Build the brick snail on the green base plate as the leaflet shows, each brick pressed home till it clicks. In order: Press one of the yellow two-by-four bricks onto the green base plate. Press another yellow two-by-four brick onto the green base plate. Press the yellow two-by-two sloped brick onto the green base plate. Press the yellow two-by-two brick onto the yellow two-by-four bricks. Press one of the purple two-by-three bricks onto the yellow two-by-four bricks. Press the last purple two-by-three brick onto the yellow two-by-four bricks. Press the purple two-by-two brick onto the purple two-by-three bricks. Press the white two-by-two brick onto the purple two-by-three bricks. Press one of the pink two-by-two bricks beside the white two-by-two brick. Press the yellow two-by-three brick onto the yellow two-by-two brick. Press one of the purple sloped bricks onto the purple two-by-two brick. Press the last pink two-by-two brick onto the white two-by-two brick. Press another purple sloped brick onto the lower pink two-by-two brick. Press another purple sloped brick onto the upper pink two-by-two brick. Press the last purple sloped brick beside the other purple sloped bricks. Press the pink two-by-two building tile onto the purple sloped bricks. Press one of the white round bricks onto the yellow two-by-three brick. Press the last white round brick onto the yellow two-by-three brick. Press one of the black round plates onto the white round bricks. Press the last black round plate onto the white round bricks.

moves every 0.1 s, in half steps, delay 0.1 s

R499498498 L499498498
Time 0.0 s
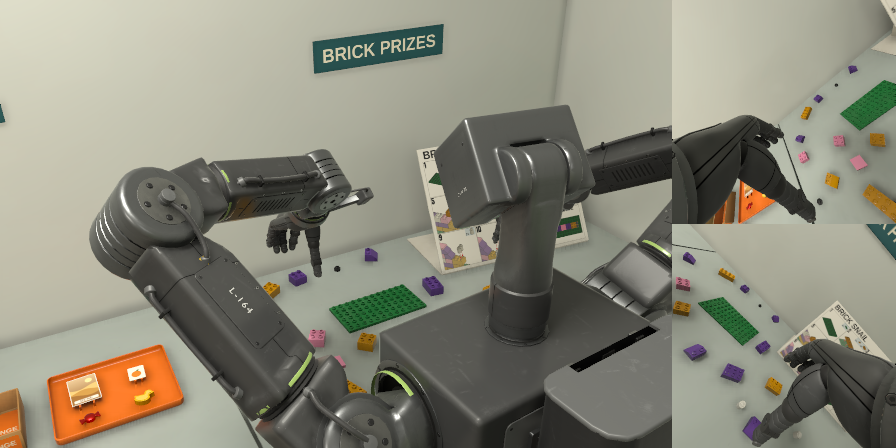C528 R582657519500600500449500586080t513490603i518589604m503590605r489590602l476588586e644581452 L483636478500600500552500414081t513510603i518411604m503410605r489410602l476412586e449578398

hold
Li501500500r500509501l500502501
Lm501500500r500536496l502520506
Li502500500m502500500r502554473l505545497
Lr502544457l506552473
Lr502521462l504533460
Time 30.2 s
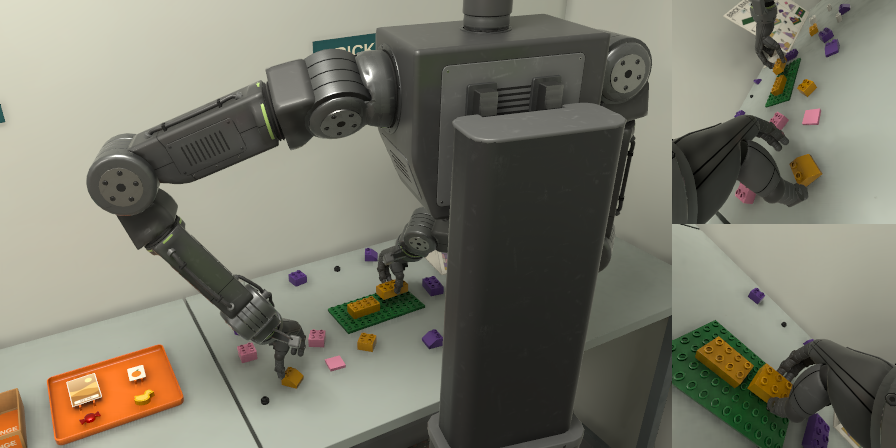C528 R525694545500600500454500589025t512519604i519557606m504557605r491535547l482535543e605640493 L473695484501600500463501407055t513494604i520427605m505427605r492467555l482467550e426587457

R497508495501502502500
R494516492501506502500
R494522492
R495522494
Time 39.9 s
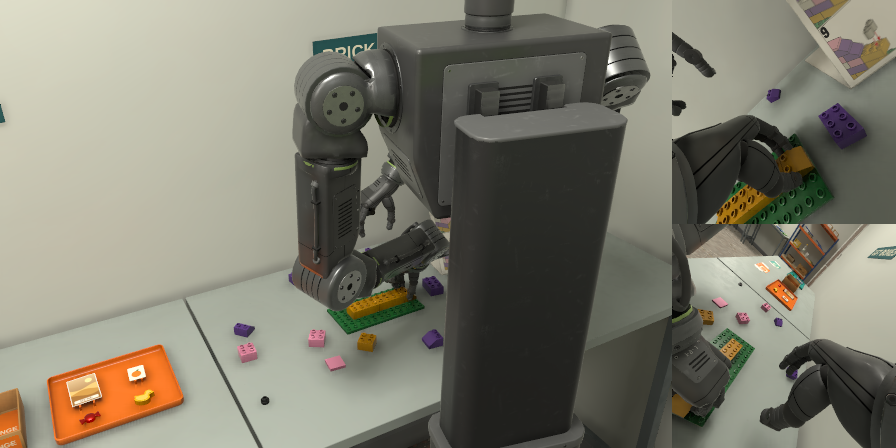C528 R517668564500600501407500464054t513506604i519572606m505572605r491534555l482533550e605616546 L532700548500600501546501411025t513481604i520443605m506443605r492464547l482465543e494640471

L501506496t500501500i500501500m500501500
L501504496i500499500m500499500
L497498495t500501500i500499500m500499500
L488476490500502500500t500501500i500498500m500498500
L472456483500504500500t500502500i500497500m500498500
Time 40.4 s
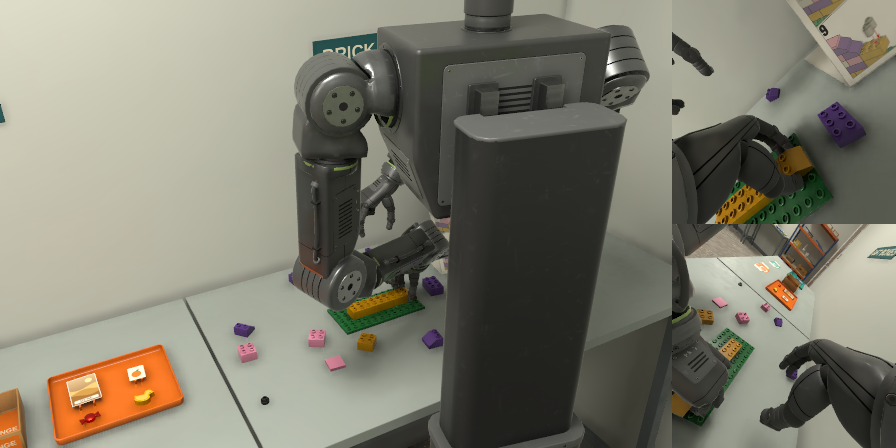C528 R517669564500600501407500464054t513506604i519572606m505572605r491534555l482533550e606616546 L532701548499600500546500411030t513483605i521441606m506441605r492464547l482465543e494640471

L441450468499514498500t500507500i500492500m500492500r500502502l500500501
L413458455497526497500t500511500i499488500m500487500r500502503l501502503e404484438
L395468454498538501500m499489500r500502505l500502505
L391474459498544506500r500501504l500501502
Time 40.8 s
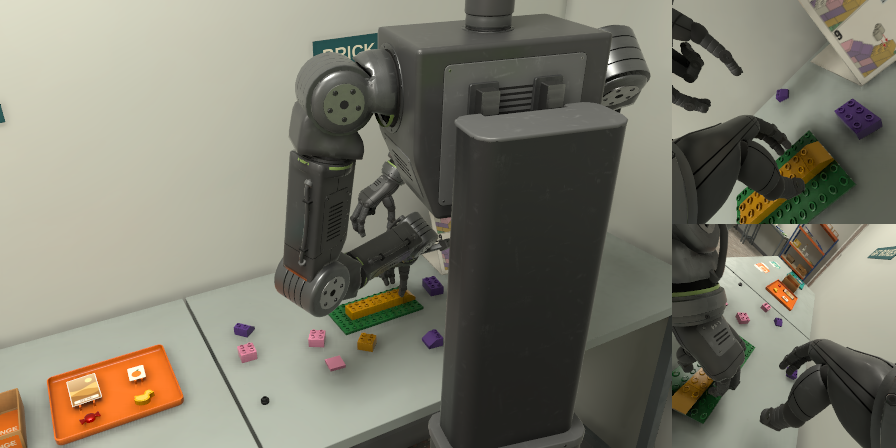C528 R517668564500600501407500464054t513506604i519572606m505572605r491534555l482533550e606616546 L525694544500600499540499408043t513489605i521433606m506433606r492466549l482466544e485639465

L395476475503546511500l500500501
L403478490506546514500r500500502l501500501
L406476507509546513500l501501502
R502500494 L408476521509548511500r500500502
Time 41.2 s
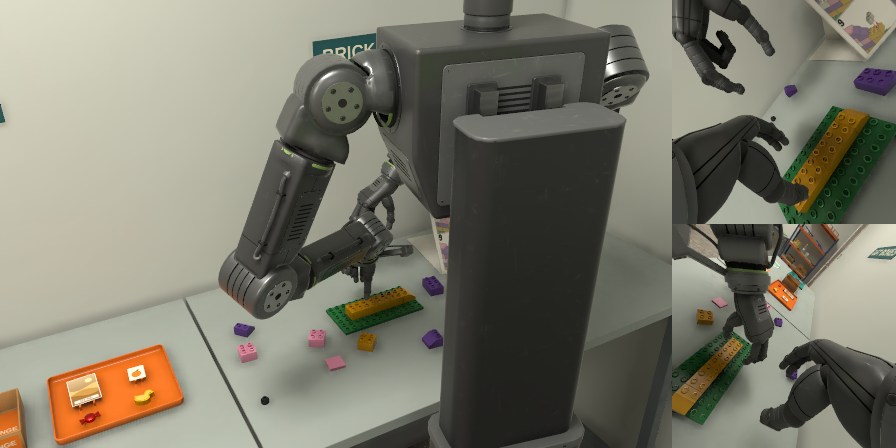C528 R517668564500600501407500464054t513506604i519572606m505572605r491534555l482533550e606616546 L507690539496600500516501401055t513495605i520428606m505427605r492467553l482467547e465633458

R497508476500506500500 L406472535507548504500
R494520450500512500500 L406468549501546498500t499499500r500500502l500500501
R488534421500522500500 L411466559494540492500
R486542400500530500500 L420470564489532486500e426420574
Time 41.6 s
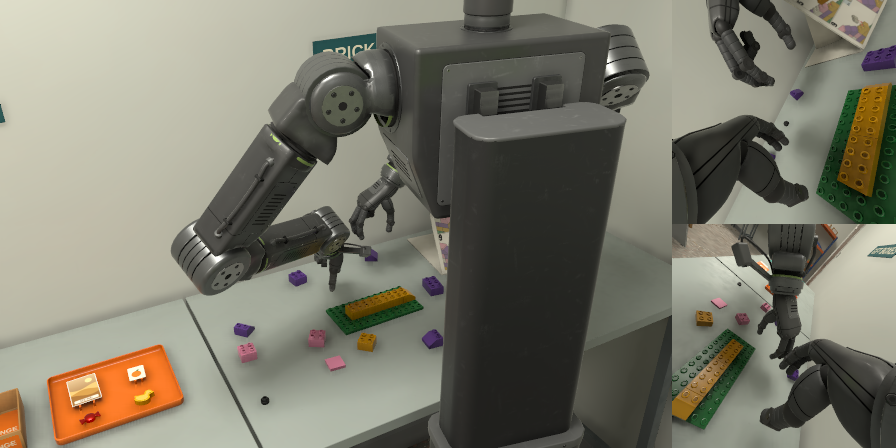C528 R516670561500600501406500466054t513506604i519572606m505572605r491534555l482533550e606617545 L492686544493600506488505401055t513495605i520428606m505427605r492467555l482468549e448621461

R484546385499538502500 L437484558489520488500l500499501
R484548378499542502500 L451498544492508491500
R484546378499544502500 L474506526495502494500
R484546380499546502500
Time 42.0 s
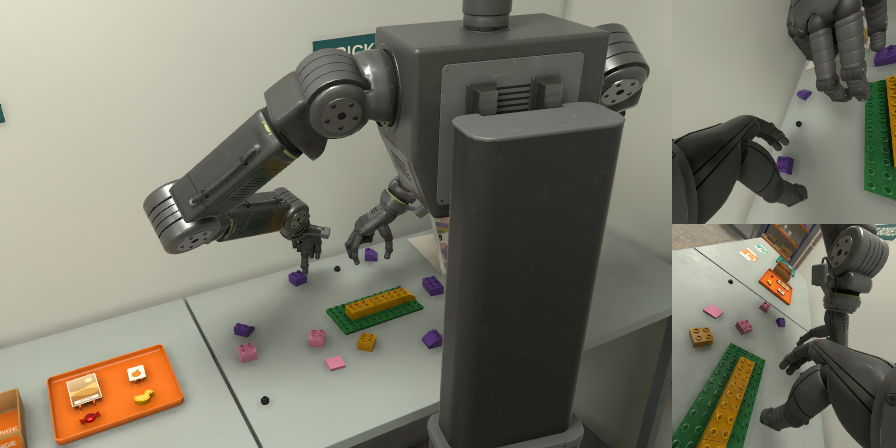C528 R514677544500600500401500485054t513506604i519572606m505572605r491534555l482533550e609625535 L480683553499600501474500403054t512494605i520428606m505427605r492466556l482467550e438611471

R484548380499546502500
R483548382500546500500
R485548389500540500500
R487544402502532501500
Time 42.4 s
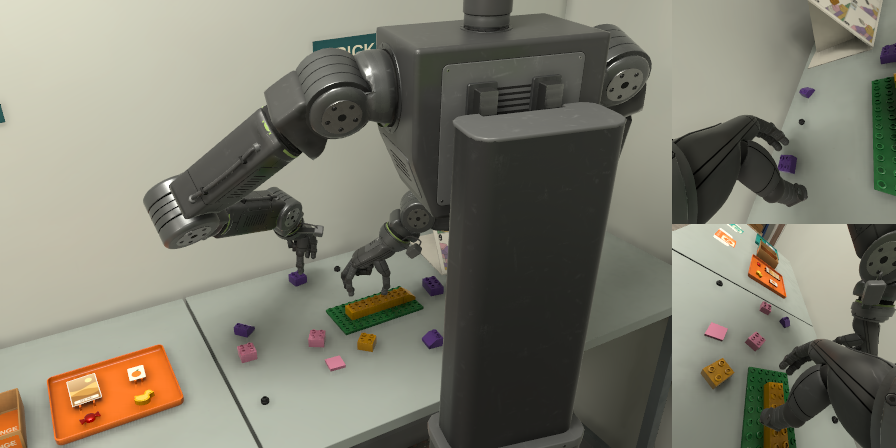C528 R511685524500600500401500511054t513506604i519572606m505572605r491534555l482533550e608635516 L478684555501600500474500403054t512494605i520428606m505427605r492466556l482467550e438610472

R491542424502522501500
R493538446502514501500
R497526468
hold
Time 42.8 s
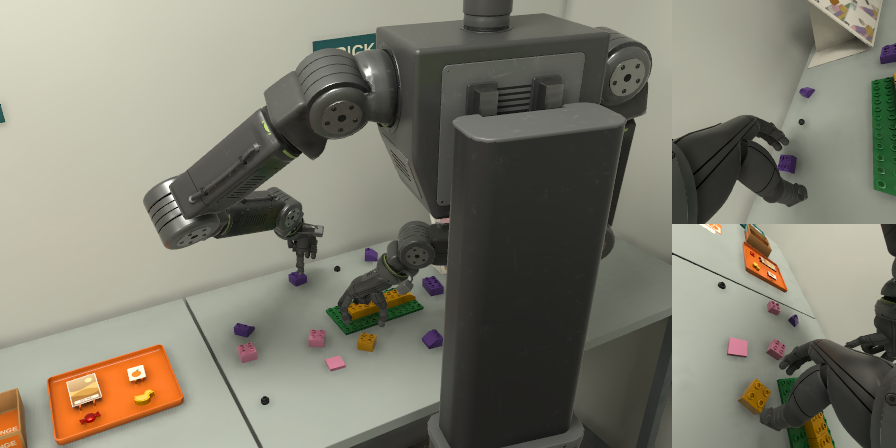C528 R509693509500600500404500527054t513506604i519572606m505572605r491534555l482533550e605640499 L478684555501600500474500403054t512494605i520428606m505427605r492466556l482467550e438611472

hold
R502500499
hold
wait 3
R504498501
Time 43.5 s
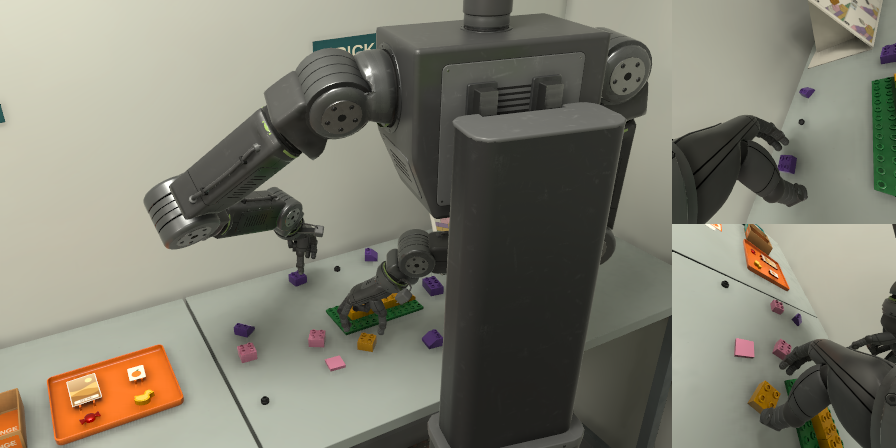C528 R509695508500600500404500527054t513506604i519572606m505572605r491534555l482533550e605640498 L478684555501600500474500403054t512494605i520428606m505427605r492466556l482467550e438611472

L505498497
hold
R502500499
hold
hold
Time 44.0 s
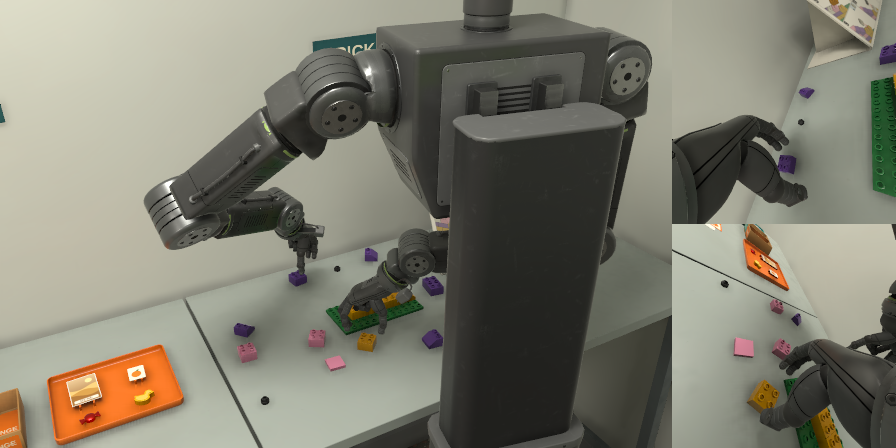C528 R509695508500600500404500527054t513506604i519572606m505572605r491534555l482533550e606640498 L479684554501600500474500403054t512494605i520428606m505427605r492466556l482467550e438611472

R504510499500504500500t500506500i500496500m500495500
R506522500
R506532500500506500500i500496500m500495500
R506536500t500505500i500496500m500495500
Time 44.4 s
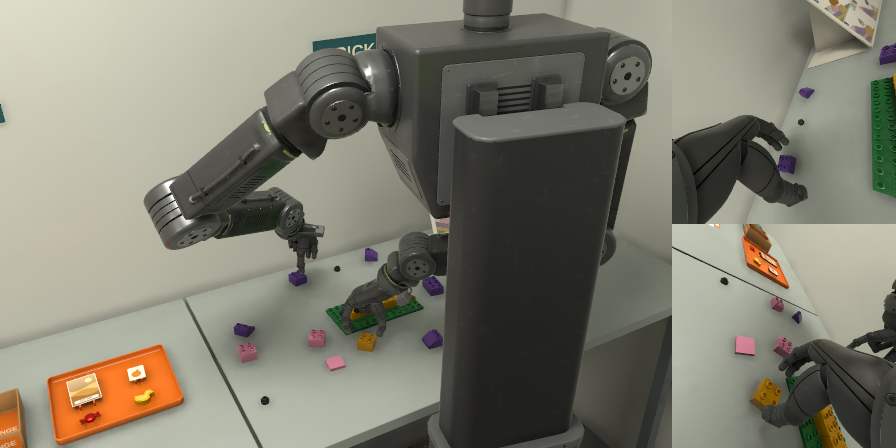C528 R509697508500600500404500529045t513510604i519569606m505568605r491534555l482533550e605640498 L479684554501600500474500403054t512494605i520428606m505427605r492466556l482467550e438611472

R504530499i501495500m500495500
R504524501t500504500i501495500m500495500
R502514501t500504500i500495500m500495500
Rt499504500i500494500m500495500
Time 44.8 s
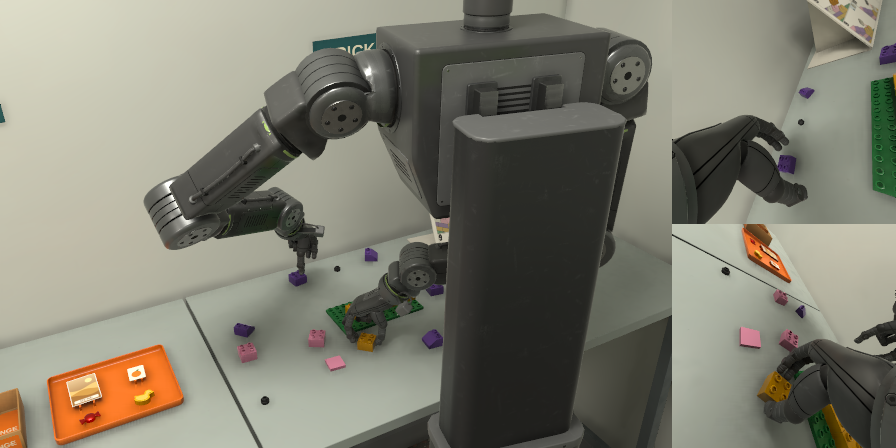C528 R510702509500600500405500530034t513515604i520563606m505562605r491534555l482533550e605640497 L478684554501600500474500403054t512494605i520428606m505427605r492466556l482467550e438611472

Rt499504500i500494500m500496500
Rt500504500i500494500m500496500
Rt500499500i500494500m500501500
Rt501511498i499494498m500496498r500500499l500500499
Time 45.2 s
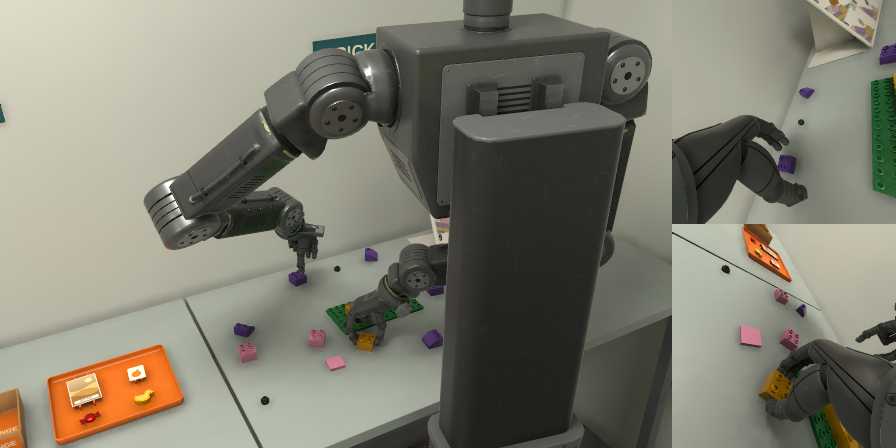C528 R510702509500600500405500530029t512516605i520558606m505559605r491534555l482533550e604640497 L479684555501600500474500403054t512494605i520428606m505427605r492466556l482467550e438611472

Rt502523494i498490497m499490497r500500497l500500498
R502496499t504533488i498486495m499486495l501500498
R502476499500506500500t503531489l501501498
R502454501500512500500t503531488i498483494m500485494r500500498l501501498
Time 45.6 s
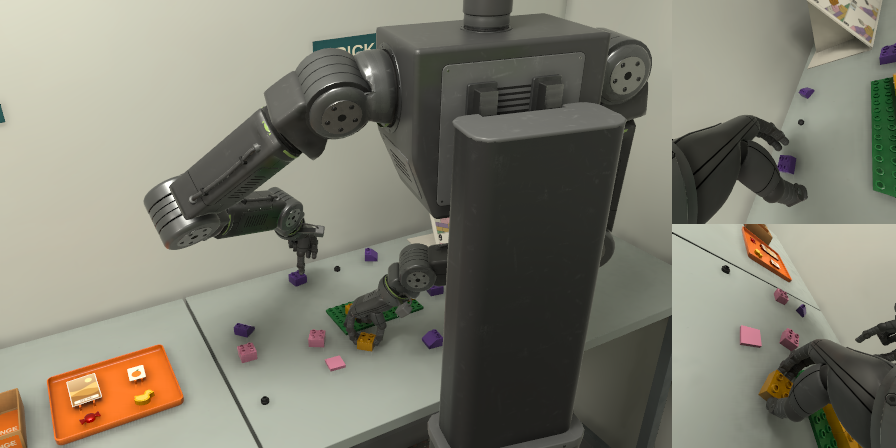C528 R510701509500600500405500531025t513519604i520557605m505558605r492534553l482533548e605640496 L479684555501600500474500403054t512494605i520428606m505427605r492466556l482467550e438611472

R501436504500524500500r500500498
R498432512500534500500r500500498l500500498
R498438527500544500500
R496448541500546500500r500500498l500500498
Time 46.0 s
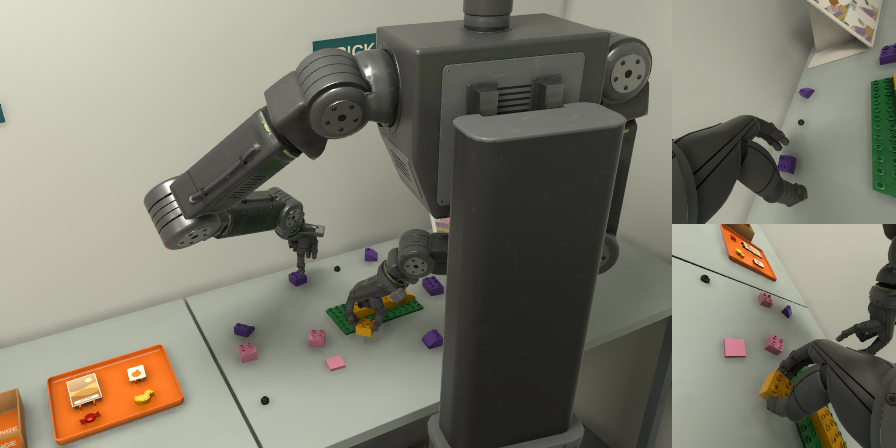C528 R509692510500600500410500543025t512519604i520557605m506558605r492534551l482534546e605640493 L479684554501600500474500403054t512494605i520428606m505427605r492466556l482467550e438611472

R496466555500548500500
R491482564500548500500
R492498569500548500500r500501498l500501498
R491506571500548500500e451498498
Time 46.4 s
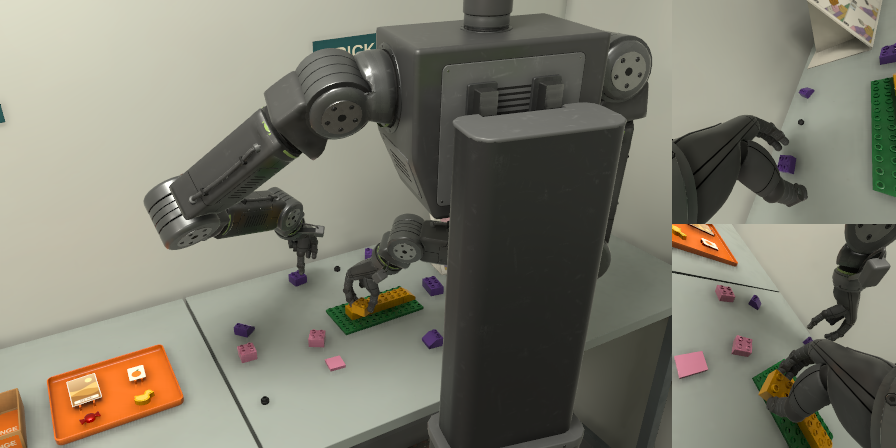C528 R508687519500600499425500566025t512519604i520557605m506558605r492534549l482534544e600640487 L478684554501600500474500403054t512494605i520428606m505427605r492466556l482467550e438611472

R491510571502548499500e452498513
R490510568502546499500e455498531
R492520554502542501500e462496537
R495528538502534501500r500501499e473496536
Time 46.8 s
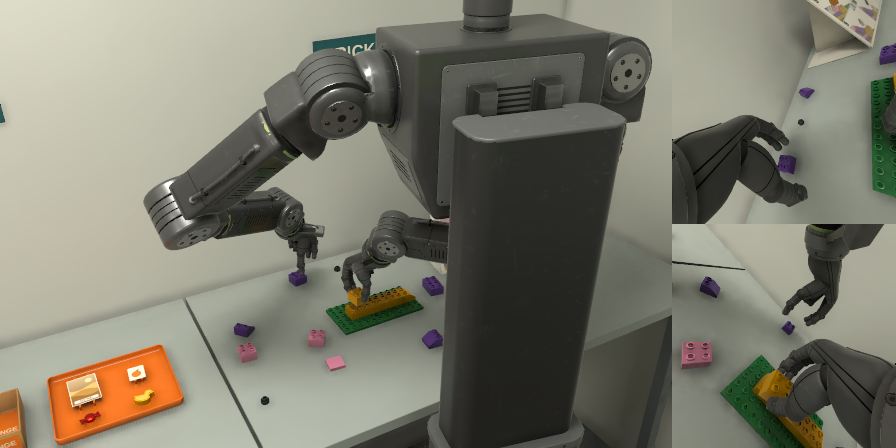C528 R506689532500600500447500585025t512519604i520557605m506558605r492535548l482535543e591640490 L479684554501600500474500403054t512494605i520428606m505427605r492466556l482467550e438611472

R501526519500522500500e482496524
hold
R502504501 L502498499
hold
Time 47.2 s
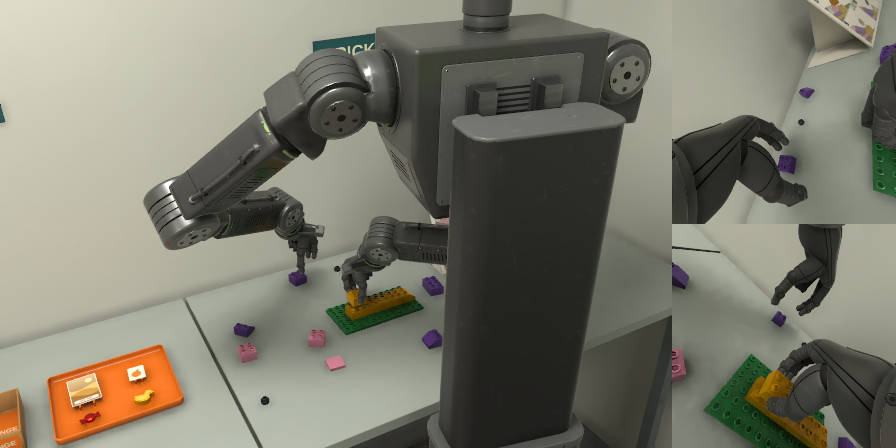C528 R506693535500600500456500590025t512519604i520557605m506558605r492535547l482535543e589640493 L479684555501600500474500403054t512494605i520428606m505427605r492466556l482467550e438611472

hold
hold
R499500496502502499500
R495502494503504497500e488498507
R494506492503504497500e490498514
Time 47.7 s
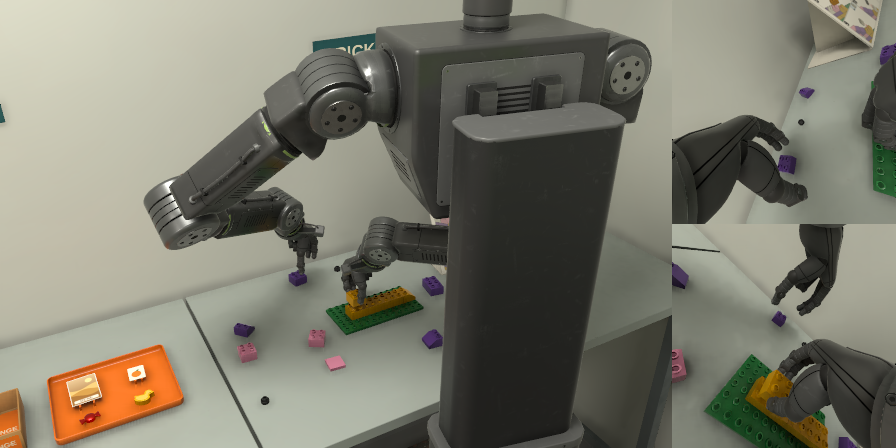C528 R505693534501600500457500590025t512519604i520557605m506558605r492535547l482535543e588639493 L478684555501600500474500403054t512494605i520428606m505427605r492466556l482467550e438611472

R496508493e494498519
R501508496e500498521
R502508501e502498521
R502506501e500498521
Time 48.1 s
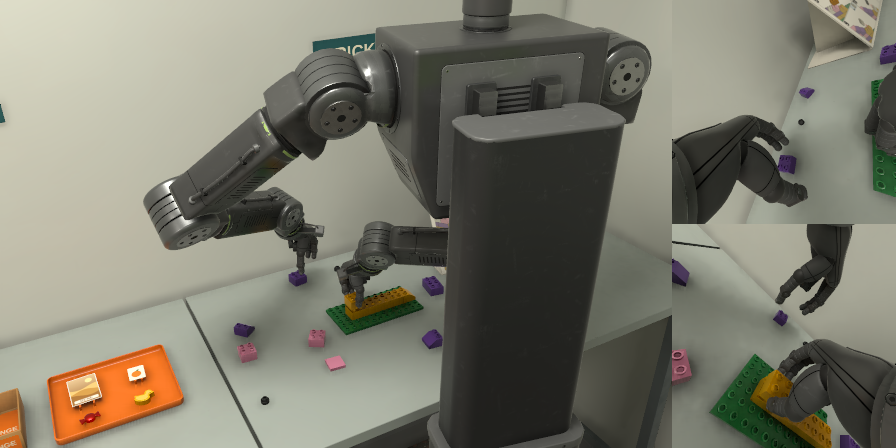C528 R504694533502600501458500591025t512519604i520557605m506558605r492535547l482535543e587639495 L478684555501600500474500403054t512494605i520428606m505427605r492466556l482467550e438611472

R500504500e498498522
R500500500e499498523
R501500502e501498523
R505500504e504498522
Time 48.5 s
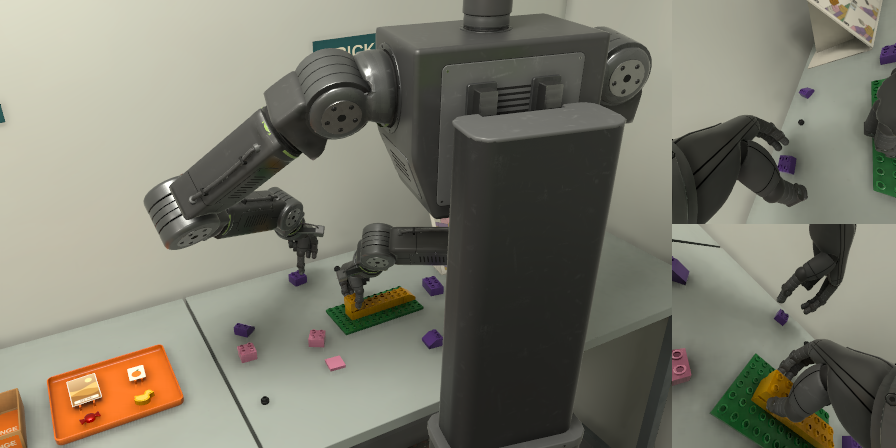C528 R504695534502600501458500591025t512519604i520557605m506558605r492535547l482535543e588639499 L478684555501600500474500403054t512494605i520428606m505427605r492466556l482467550e438611472

R508500502e506498521
R509500498e506498514
R507500496
R502500492
